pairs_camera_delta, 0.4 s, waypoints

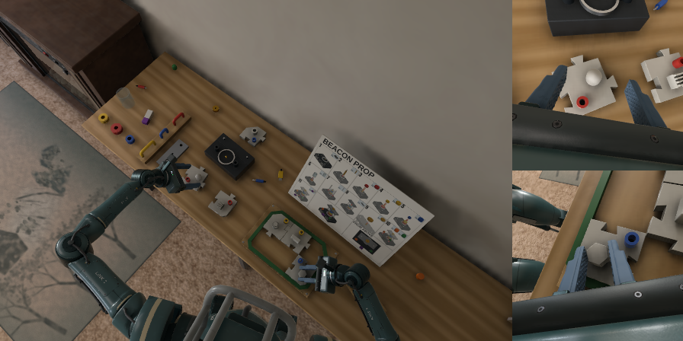R 160 353 1242, -69 17 70, 16 -91 38, 28. L -240 20 1362, 63 -3 77, 47 81 -35, 76. Base. Camera 1324, -1 -39 -92

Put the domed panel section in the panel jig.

R: position x=+3 y=-3 z=-11 grip=+10 | base forward=+0 left=+0 turn_left=+0.0
